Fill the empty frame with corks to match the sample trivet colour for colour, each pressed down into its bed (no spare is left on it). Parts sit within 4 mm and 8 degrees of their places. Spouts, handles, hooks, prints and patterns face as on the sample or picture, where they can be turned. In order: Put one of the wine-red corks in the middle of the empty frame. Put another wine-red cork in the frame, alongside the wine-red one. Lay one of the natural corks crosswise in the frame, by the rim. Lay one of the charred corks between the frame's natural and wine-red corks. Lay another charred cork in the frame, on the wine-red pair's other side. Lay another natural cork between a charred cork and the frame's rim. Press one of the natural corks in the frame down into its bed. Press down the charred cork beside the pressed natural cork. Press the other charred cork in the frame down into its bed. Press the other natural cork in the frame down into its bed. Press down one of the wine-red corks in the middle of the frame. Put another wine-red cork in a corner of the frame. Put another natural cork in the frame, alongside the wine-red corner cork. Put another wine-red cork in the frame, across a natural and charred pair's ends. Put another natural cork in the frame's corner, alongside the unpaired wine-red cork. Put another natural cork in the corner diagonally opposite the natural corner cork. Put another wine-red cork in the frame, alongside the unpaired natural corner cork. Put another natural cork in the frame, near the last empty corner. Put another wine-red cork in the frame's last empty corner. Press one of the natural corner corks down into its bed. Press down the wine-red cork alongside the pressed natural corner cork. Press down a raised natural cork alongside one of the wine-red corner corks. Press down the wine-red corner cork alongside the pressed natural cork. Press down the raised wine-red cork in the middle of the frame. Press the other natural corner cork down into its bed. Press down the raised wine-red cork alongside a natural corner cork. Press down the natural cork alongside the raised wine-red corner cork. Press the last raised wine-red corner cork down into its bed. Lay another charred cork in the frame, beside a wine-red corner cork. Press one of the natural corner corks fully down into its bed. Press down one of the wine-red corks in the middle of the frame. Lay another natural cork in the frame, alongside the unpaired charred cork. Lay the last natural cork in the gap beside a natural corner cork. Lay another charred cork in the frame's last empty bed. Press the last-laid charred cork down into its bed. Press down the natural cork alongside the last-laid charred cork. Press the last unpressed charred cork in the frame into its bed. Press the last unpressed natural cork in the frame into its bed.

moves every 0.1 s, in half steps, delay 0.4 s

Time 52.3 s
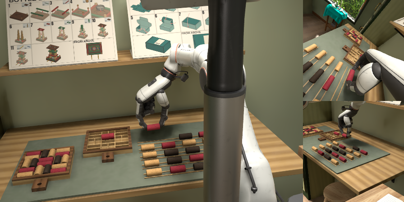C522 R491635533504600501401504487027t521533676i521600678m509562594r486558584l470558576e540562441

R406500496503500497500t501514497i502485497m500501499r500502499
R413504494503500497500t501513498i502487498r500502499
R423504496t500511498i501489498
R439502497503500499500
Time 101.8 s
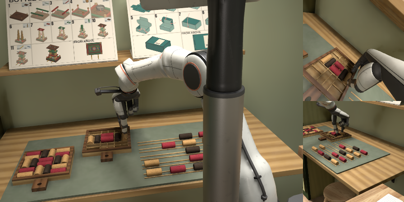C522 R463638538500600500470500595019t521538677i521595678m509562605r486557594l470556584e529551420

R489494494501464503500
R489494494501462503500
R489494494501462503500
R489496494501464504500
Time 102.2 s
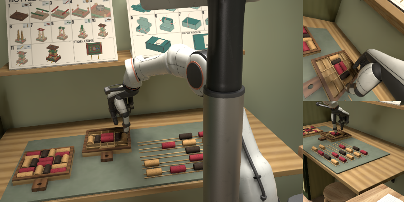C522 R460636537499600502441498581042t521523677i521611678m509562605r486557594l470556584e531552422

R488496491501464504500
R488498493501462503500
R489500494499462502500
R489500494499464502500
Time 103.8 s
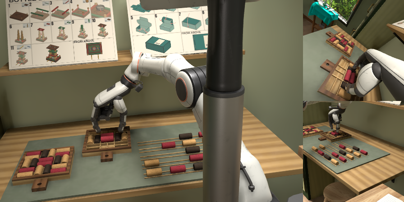C522 R449638533494600503401494492042t521523677i521611678m509562605r486557594l470556584e526568443

R504510499
R503502499
Rt500499500
Rt500498500
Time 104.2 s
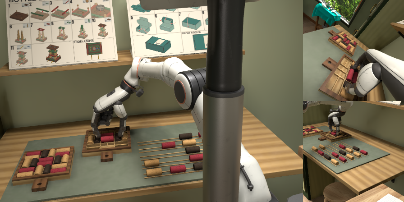C522 R449644533494600502401494490042t521523677i521611678m509562605r486557594l470556584e525570445

Rt500501500i500498500
Rt500503500
Rt501508499i501493499m500500498r500500498l500500499
Rm500500497r500500497l500500498
Rt500508499i500494499m500500496r500500496l500501497
Rt499499500i499501500m500500502r500500502l500500501
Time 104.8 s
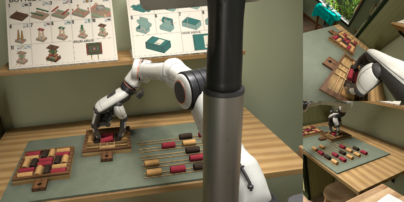C522 R449645533494600502401494490040t521524677i521610678m509562605r486557594l470556584e525570445

Rt499496501i499503501
hold
Rt500496501l501500501
hold
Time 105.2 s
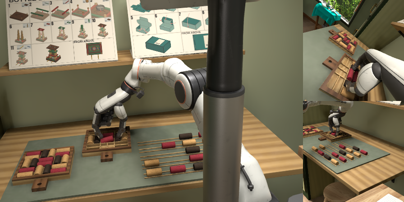C522 R449644533494600502401494490031t521530676i522603677m509562602r486557591l469556582e525570445

Rt501494500i500503500
R503496499t501494500
R503494499i500503500
R503492499t501496500
R503484499
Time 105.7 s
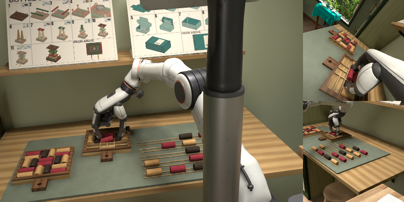C522 R449645533494600502401494490038t521525677i521607678m509562605r486557594l470556584e525570445

R503472499
R503474499t499501500
Rt499502500
Rt499503500
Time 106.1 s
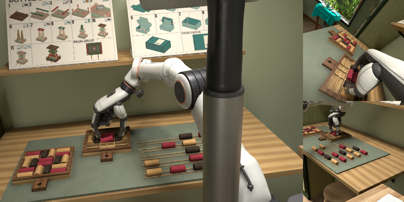C522 R449644533494600502401494490044t522521677i521610678m509562605r486557594l470556584e525570445

hold
Rt500502500i500498500
R501496498t500507500i500493500
R501492498501500498500t500512500i500487500
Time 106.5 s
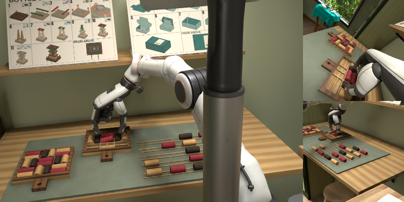C522 R449640533494600502401494490044t521521677i521610678m509562605r486557594l470556584e525569445

R499492497t500513500i500487500
R499494497501500498500t500512500i500487500
R499496497501500498500t500512500i500487500
R497496497501500498500t500511500i501486500
R496498499501500498500t500511500i500493500
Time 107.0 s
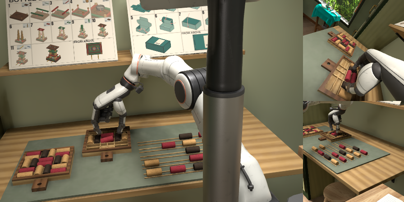C522 R449639533494600502401495490030t521530677i521601678m509562605r486557594l470556584e525569445

R494498498501500498500t500505499i501495499
R494496498499500497500
R495494496t500504498i501493498m500500499r500500499l500500499
R496496499501500498500t500502500i500500501m499500500r499500500l500500501
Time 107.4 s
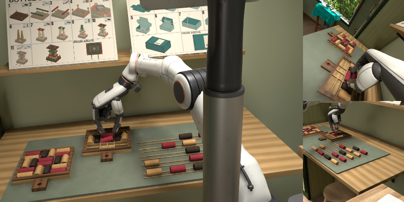C522 R448639533496600502401496490007t521545677i522585679m509562605r486557594l470556584e524570445

Rt501505499i501495499m500500499r500500499l500500499
R499500497501500498500t501514496i502487495m500500496r500500496l500501497
R499502497501500496500t500499501i499502500m500500501r500500501l501500500
R501506498m500500502r500500501l500500501
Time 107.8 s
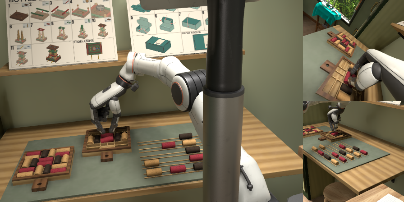C522 R447639532498600502401498490001t521549676i523581678m509562605r486557594l470556584e523571445

R503512499
R500516500l500500501
R494514498
R492512497
